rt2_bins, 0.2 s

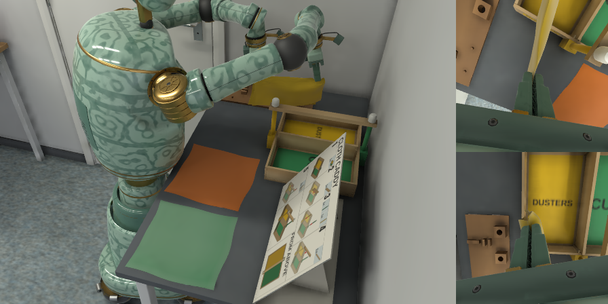R 631 -136 228, 22 -13 -97, -48 -88 0, 2. L 455 -42 228, 11 -6 -99, -48 -88 0, 3. Base. Camera -193 -1099 971, 33 67 -66, 90 -45 0

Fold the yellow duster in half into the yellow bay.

0 128 128 128 128 128 128 243 128 128 128 128 128 128 243 140 124 128
